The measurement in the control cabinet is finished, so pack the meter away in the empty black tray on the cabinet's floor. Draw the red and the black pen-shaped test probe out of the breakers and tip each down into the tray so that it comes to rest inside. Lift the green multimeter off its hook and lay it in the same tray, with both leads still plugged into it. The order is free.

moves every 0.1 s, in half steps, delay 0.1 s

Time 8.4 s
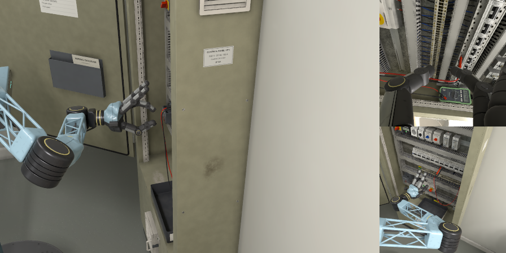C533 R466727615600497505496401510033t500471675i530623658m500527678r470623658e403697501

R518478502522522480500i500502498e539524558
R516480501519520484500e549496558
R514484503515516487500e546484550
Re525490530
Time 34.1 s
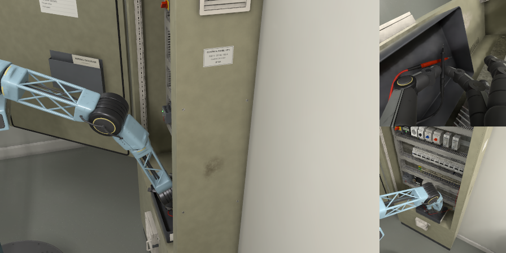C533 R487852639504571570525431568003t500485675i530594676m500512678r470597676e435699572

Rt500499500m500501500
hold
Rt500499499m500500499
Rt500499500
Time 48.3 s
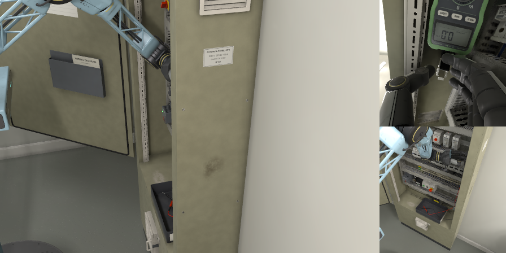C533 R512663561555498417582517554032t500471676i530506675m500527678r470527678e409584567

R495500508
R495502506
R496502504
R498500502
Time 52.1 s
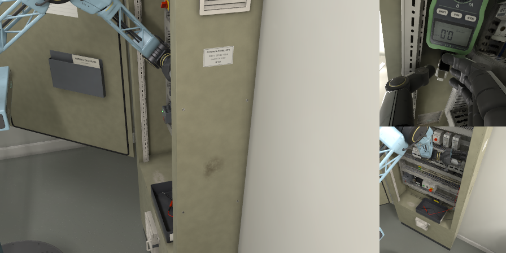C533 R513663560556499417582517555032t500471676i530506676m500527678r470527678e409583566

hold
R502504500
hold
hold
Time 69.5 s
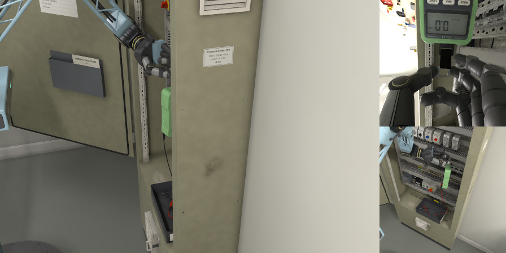C533 R489665584562517423578500563023t500478675i530530677m500524679r470474629e398572571

R476582542506500505500e550548520
R478584542504500504500e552554525
R476582544504498504500e548550530
R474582544506498505500e534536551
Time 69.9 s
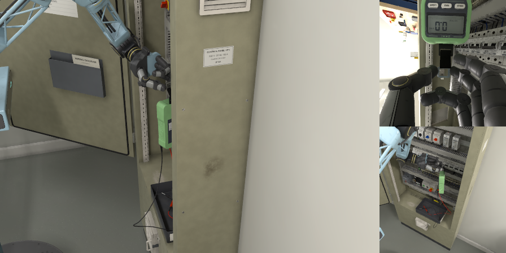C533 R483683594562522425577500563023t500478675i530530677m500524679r470474629e409582576

R474582542506498505500e531536555
R476582544505498506500e537548541
R478582542505500506500e537554537
R480582542508500505500e525542558
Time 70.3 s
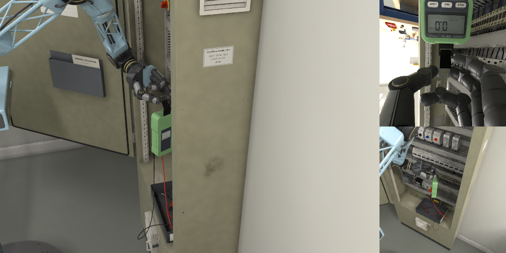C533 R478701604562526427576501565023t500478675i530530677m500524679r470474629e417592586

R480580546508498505500e521542564
R480578550506498505500e528554547
R486580547505498506500e531564535
R490580547507498507500e529566535
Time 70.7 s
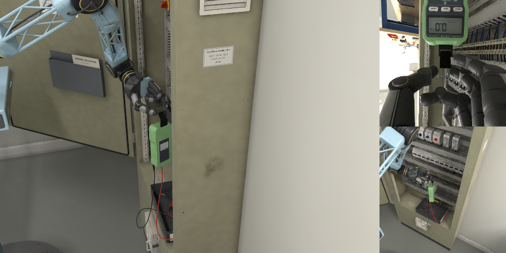C533 R474720614562531428576500565023t500478675i530530677m500524679r470474629e424603598

R491578553508498505500e527568534
R493578556506498505500e523568538
R497578554505500506500e519566540
R499576556507500507500e517566536
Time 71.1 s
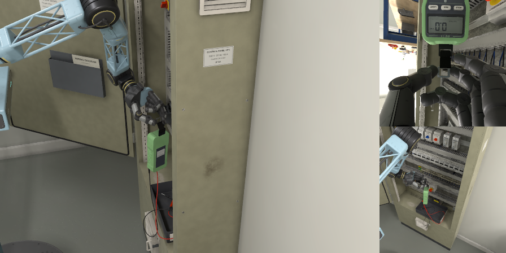C533 R472738625561537430575500566023t500478675i530530677m500524679r470474629e430619607

R499576556508498505500e515568533
R501576556508498505500e511568535
R503574556508498505500e507566537
R501570556508498505500e505562533
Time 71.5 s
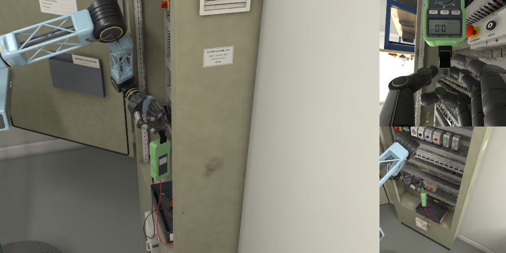C533 R472756638559542432575500566023t500478675i530531677m500524679r470474629e433634615

R500558546506498505500
R501542532504498504500
R501522516
hold
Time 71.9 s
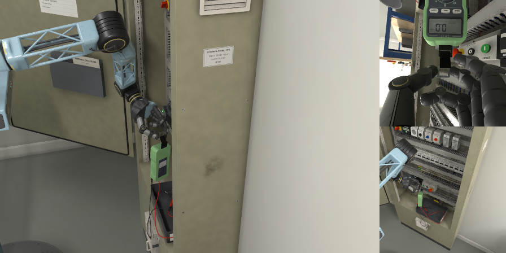C533 R473769648558547433575501566023t500478675i530531677m500524679r470474629e433646622

hold
hold
hold
hold
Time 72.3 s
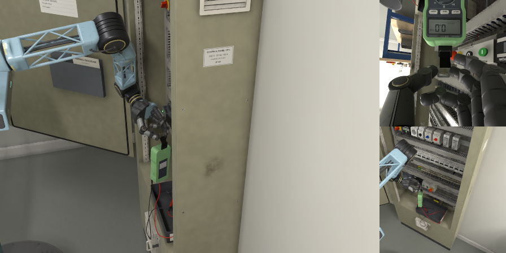C533 R473770649558547434575501566023t500478675i530531677m500524679r470474629e433647622

hold
hold
hold
R500500500502500498500
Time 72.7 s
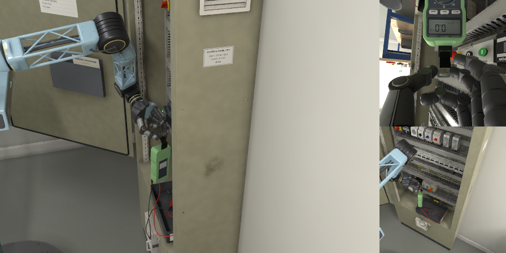C533 R473770649558547434575501567023t500478675i530531677m500524679r470474629e433647622

R508510495504500496500
R515524491505500494500
R513536493e504532500
R504542498502500498500e504538502
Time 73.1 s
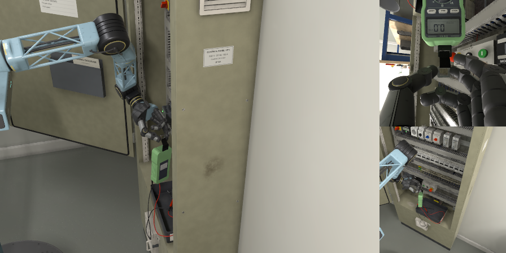C533 R475773648559547435575497566023t500478675i530531677m500524679r470474629e434648622

R500544500e501538506
R498546500e501542506
R498546500
R500544500
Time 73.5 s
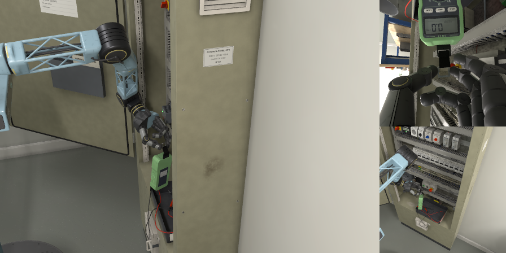C533 R475783647560547435575496566023t500478675i530531677m500524679r470474629e434658623

R498540500
R500534498
R501528484502500498500
R507518468504500496500e508512477
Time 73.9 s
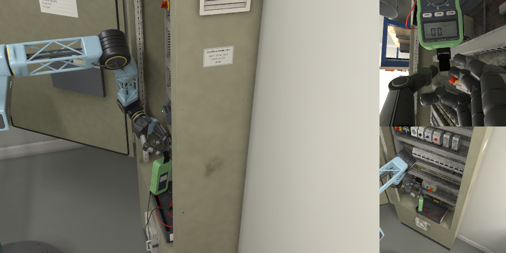C533 R476791648560547435575496566023t500478675i530531677m500524679r470474629e434664625

R512510457505500494500r500501494
R514514449505502494500
R514514455505502494500i500500501r500501494
R508506477r500501495
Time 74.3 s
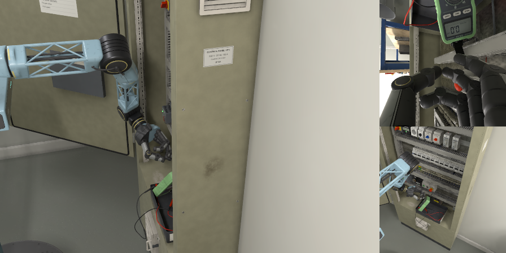C533 R478794640561547436575492566000t500486672i530531677m500508674r470474625e435666620

hold
Rr500500498
hold
hold
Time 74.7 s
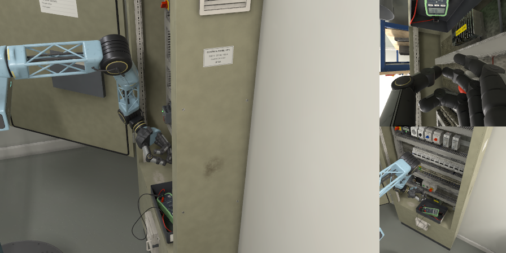C533 R479796636562546436575490565000t500486672i530531678m500508674r470475619e436666619

hold
hold
hold
hold
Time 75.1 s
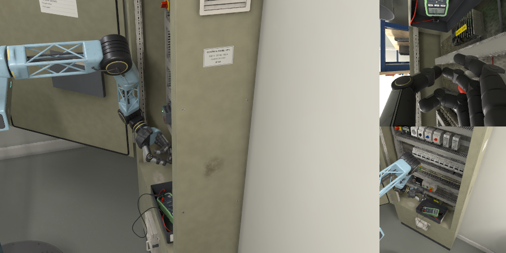C533 R479796636561546436575490565000t500486672i530531678m500508674r470475619e436666619

hold
hold
hold
hold
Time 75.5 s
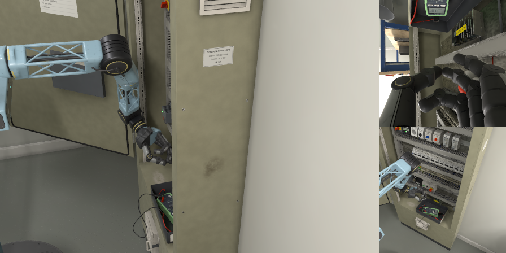C533 R479796636561546436575490565000t500486672i530531678m500508674r470475619e436666619

hold
hold
hold
hold
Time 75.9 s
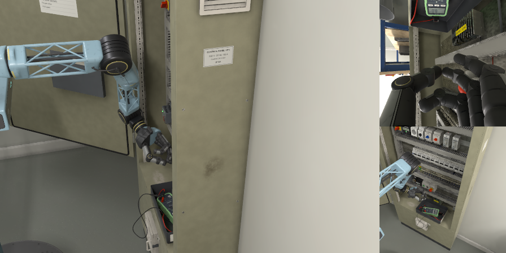C533 R479796636561546436575490565000t500486672i530531678m500508674r470475619e436666619

hold
R485508491507500507500t500487504i500494500m500517504r500532550
R469518481517500514500t500483504i500498500m500520504r500552558
R466522477521500516500t500482503i500503500m500520503r500554544
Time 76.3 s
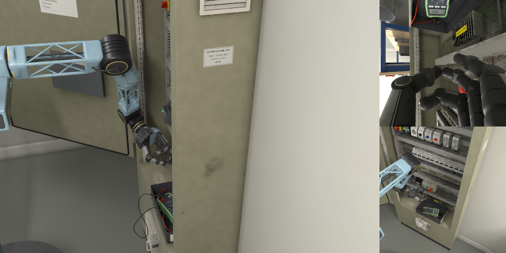C533 R478797635561549437575490565004t500484673i530529678m500512675r470477633e436665617

R470522477521500516500t500485501i500508500m500515501r500537515
R478522480521500518500t500486500i500510500m500513500r500521504e512482431
R488524481523500518500t500487500i500511500m500512500r500515501e510486427
R500526478523500518500t500488500i500511500m500512500r500513501e511492425
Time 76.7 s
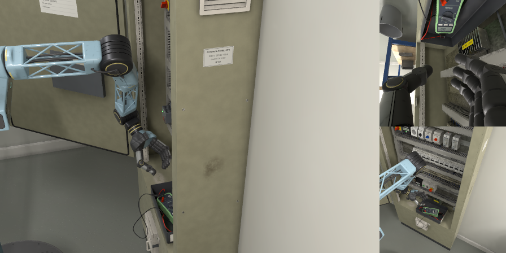C533 R471802631554565446576489564047t500464676i530535678m500534678r470533678e439661604

R510526479521500518500t500488500i500511500m500511500r500512500e507492420
R516528481523500518500t500488500i500512500m500511500r500512500
R516532479523500518500t500488500i500512500m500511500r500511500
R520526480523498516500t500488500i500512500m500512500r500511500
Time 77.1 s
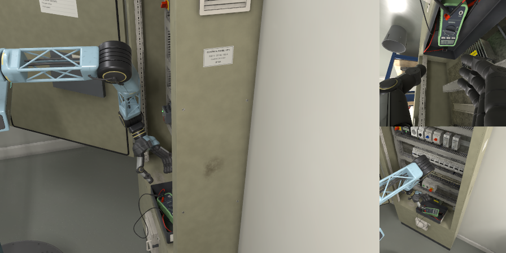C533 R472809627544579458578490562075t500450676i530548678m500548678r470549678e440660589

R518528479523498516500t500491500r500508500
R518528479523500518500
R518528479523500518500
R518528479523500516500e492518429
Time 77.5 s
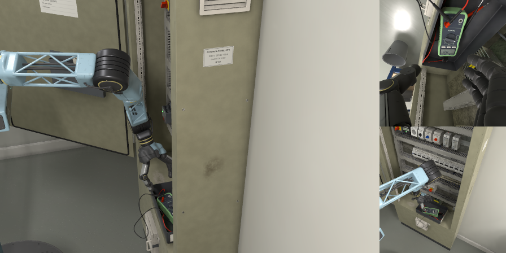C533 R476815623534590471579490561097t500439676i530560678m500559678r470559678e440661574

R520528480521500516500e492524431
R520528480521500518500
R518530481523498518500
R518530479523498516500
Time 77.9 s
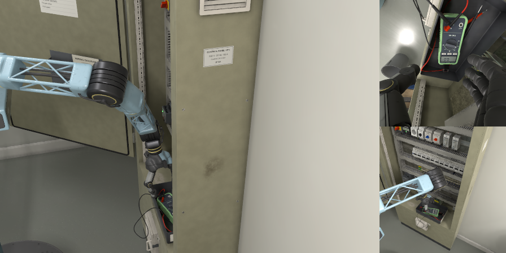C533 R480821619521597485580491559098t500438676i530560678m500560678r470560678e438665560

R518528479523500516500
R518526481521500514500
R515522485519500512500
R509514489511500507500
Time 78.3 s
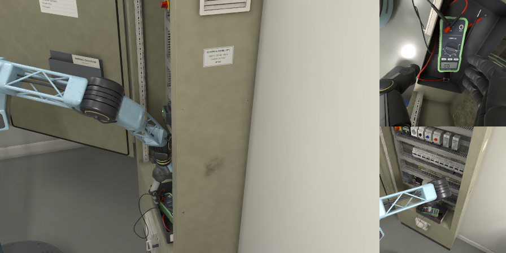C533 R484828615509600501581492559098t500438676i530560678m500560678r470560678e435674549

hold
hold
hold
R508520503
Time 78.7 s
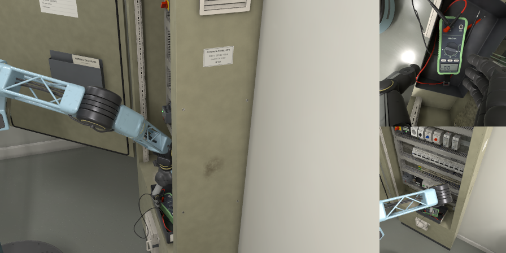C533 R485830614506600506581492558098t500438676i530560678m500560678r470560678e434677545

R518542506e499548514
R521554508
R524552506502500500500
R520546506
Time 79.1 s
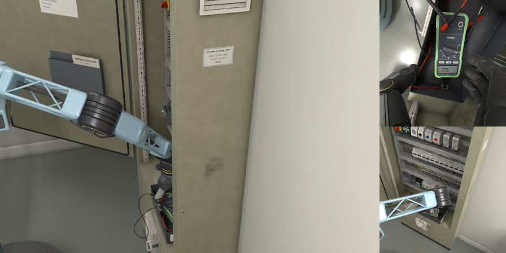C533 R488837614506600506581492558098t500438676i530560678m500560678r470560678e433685547

R516544505
R514538505
R512534503
R508532501e493536509
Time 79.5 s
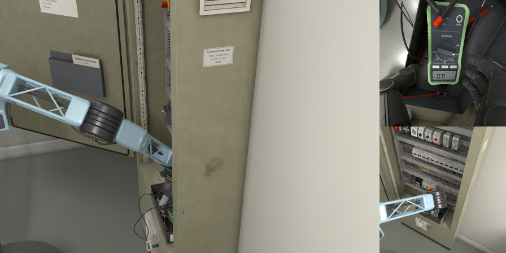C533 R492847616505600507581492558098t500438676i530560678m500560678r470560678e433695552

R506530503
R502530502
R500526500
R500516500500498500500
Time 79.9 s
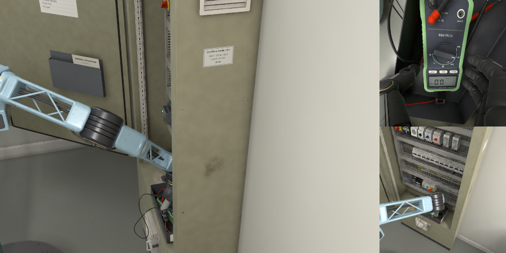C533 R493854616506600507581491558098t500438676i530560678m500560678r470559678e431702555

hold
Rt500499500
Rr500502500
hold
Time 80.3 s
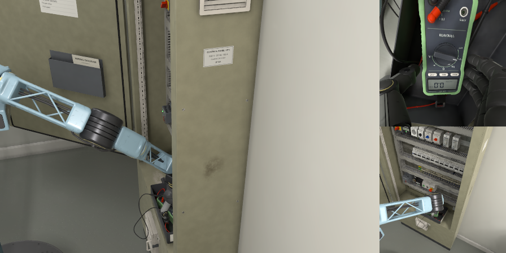C533 R493856616506600507580491559098t500439676i530560678m500560678r470559678e431704556

Rt500498500r500502499
hold
Rt500499500m500499500
Rt500503500i500497500m500496500r500498500
Rt500507500i500493500m500492500r500494500
Rt500510500i500490500m500490500r500491500
Rt500510500i500489500m500489500r500489500
Ri500495500m500495500r500495500
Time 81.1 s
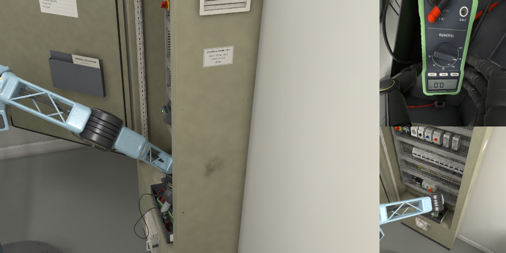C533 R493856616506600507580491559086t500444676i530554678m500553678r470553678e431704556

Rt500494500i500495500m500501500r500501500
Rt500504500i500498500m500497500r500497500
Rt500514498i500493499m500492499r500492499
Rt500524497i500488499m500487499r500487499
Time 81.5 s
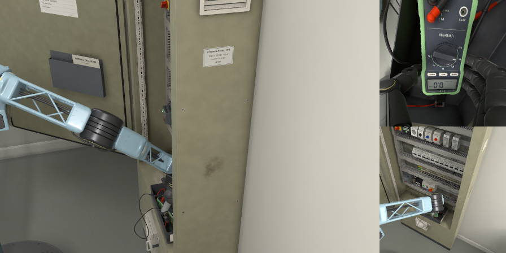C533 R493856616506600507580491559084t500444676i530549678m500552678r470551678e431704556

Rt500526496i500487498m500486499r500486499
Ri500486498m500485499r500485499
hold
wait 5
R498486502500502500500
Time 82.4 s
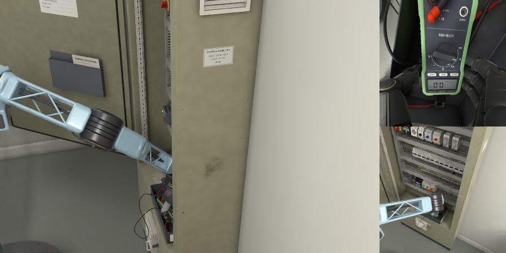C533 R493856616506600507580491559079t500447676i530547678m500550678r470550678e431704556

R498470502502504502500
R502464502502506502500
R500466504502508502500
R499478508502512502500e501490490
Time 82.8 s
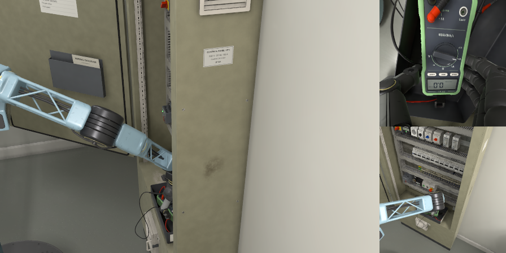C533 R493851616505600507582492556079t500447676i530547678m500550678r470550678e432700554

R501486508504516502500e501500494
R499494508504520502500
R501494508502522500500
R499500508502520500500
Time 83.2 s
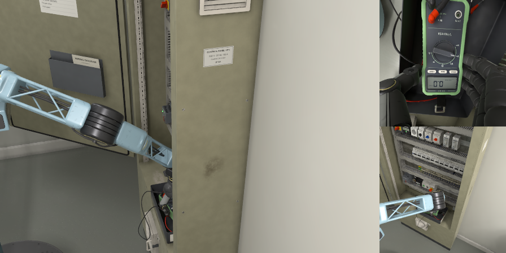C533 R493848618505600508588492546079t500447676i530547678m500550678r470550678e433697554

R501506506502516500500
R502512502502514500500
R502514500502510500500e498520504
R500510500500506500500e496514500
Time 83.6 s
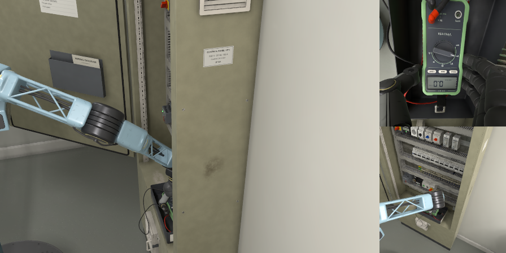C533 R493850619506599509594492534079t500447676i530547678m500550678r470550678e433698556

hold
R500498500
hold
hold
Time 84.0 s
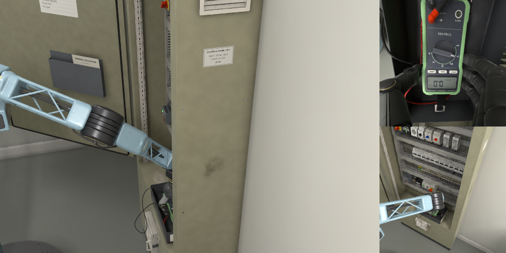C533 R493851619506599509595492532079t500447676i530547678m500550678r470550678e432700555

hold
hold
hold
hold
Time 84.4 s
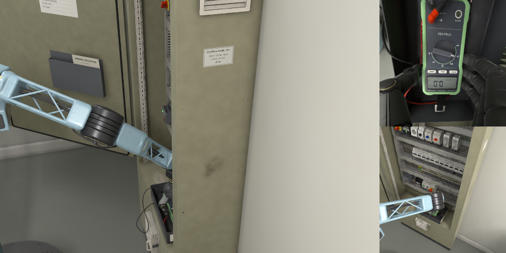C533 R493851619506599509594492532079t500447676i530547678m500550678r470550678e432700555

hold
hold
hold
hold
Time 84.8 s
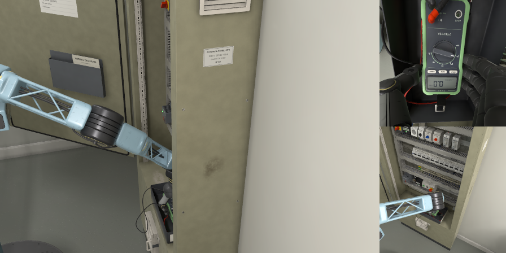C533 R493851619506599509594492532079t500447676i530547678m500550678r470550678e432700555

hold
hold
hold
hold
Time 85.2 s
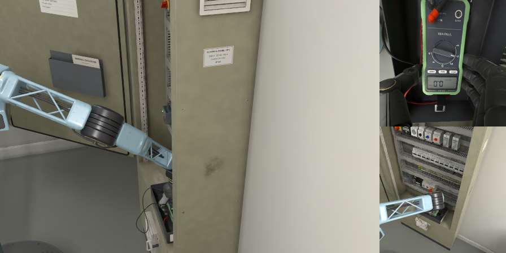C533 R493851619506599509594492532079t500447676i530547678m500550678r470550678e432700555

hold
R500500500500500500500
R500502498506500503500
R502504496512502505500
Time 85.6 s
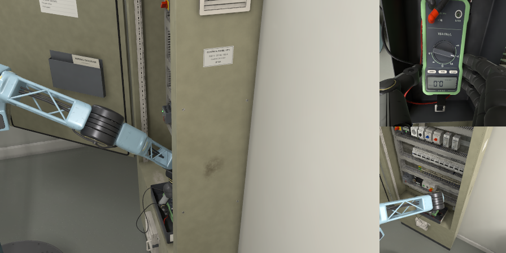C533 R493852619506599509594491532079t500447676i530547678m500550678r470550678e432700555

R502506496512502505500
R502506498510500503500
R500504500506500501500
R498506500e502502504
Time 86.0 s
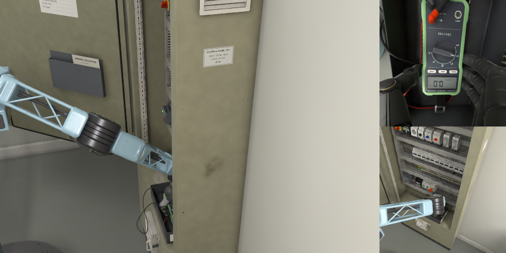C533 R494853619503599516595492531079t500447676i530547678m500550678r470550678e429706551

R500506498e507496513
R500508500502500500500e505496510
R500498500500500500500e500500500
Re498502496
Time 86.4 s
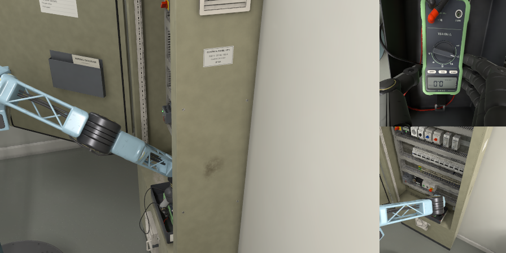C533 R493854619502598518595492530079t500447676i530547678m500550678r470550678e429705552

hold
hold
hold
hold
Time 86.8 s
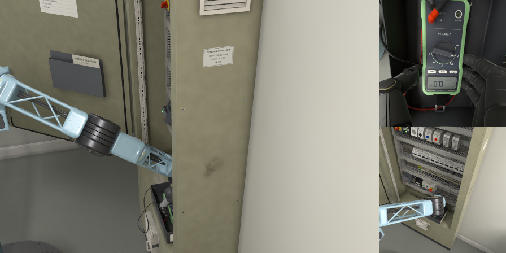C533 R493854619502598518595492530079t500447676i530547678m500550678r470550678e429706551

hold
Rt500526496
R500502500t500522497i500490499m500488499r500488499
Rt500510499i500498500m500496500r500496500
